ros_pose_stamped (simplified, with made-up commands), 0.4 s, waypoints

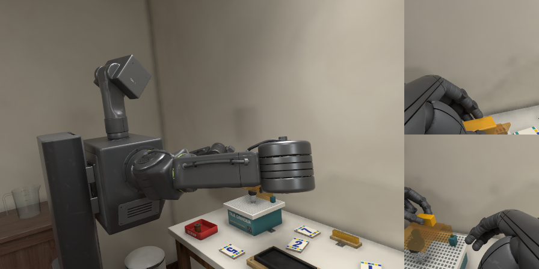R 490 -147 987, 3 71 -71, 100 -4 0, 44, tips 12 11 104, 20 67 105, 6 68 106, -8 34 55, -18 33 50. L 581 -10 968, 1 -73 -69, -100 -2 1, 11, tips 12 -27 104, 20 -51 105, 5 -51 105, -9 -36 47, -18 -35 43. Base. Camera -194 -845 1321, 53 84 -13, 83 -54 -10
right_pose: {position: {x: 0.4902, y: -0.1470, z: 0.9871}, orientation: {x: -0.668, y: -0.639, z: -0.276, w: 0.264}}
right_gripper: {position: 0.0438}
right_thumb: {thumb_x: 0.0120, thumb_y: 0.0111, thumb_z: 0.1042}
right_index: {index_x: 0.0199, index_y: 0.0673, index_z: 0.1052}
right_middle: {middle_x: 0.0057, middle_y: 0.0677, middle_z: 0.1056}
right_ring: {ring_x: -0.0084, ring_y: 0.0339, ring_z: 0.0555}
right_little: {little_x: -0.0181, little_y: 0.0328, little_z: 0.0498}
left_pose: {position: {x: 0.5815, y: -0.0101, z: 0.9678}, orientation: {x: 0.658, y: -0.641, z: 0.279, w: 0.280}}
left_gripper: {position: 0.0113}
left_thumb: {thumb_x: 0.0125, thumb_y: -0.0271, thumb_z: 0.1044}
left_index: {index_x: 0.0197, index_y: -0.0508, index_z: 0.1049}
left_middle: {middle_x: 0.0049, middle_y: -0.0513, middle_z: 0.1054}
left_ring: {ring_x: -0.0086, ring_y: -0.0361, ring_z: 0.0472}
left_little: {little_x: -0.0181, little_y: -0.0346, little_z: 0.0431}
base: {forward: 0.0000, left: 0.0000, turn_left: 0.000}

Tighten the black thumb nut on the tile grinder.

right_pose: {position: {x: 0.4902, y: -0.1470, z: 0.9870}, orientation: {x: -0.668, y: -0.639, z: -0.276, w: 0.264}}
right_thumb: {thumb_x: 0.0119, thumb_y: 0.0104, thumb_z: 0.1044}
right_index: {index_x: 0.0199, index_y: 0.0675, index_z: 0.1053}
right_ring: {ring_x: -0.0084, ring_y: 0.0339, ring_z: 0.0550}
right_little: {little_x: -0.0179, little_y: 0.0329, little_z: 0.0498}
left_pose: {position: {x: 0.5816, y: -0.0101, z: 0.9671}, orientation: {x: 0.658, y: -0.641, z: 0.279, w: 0.280}}
left_gripper: {position: 0.0138}
left_thumb: {thumb_x: 0.0127, thumb_y: -0.0256, thumb_z: 0.1046}
left_index: {index_x: 0.0197, index_y: -0.0526, index_z: 0.1051}
left_middle: {middle_x: 0.0050, middle_y: -0.0530, middle_z: 0.1055}
left_ring: {ring_x: -0.0089, ring_y: -0.0356, ring_z: 0.0466}
left_little: {little_x: -0.0178, little_y: -0.0346, little_z: 0.0432}
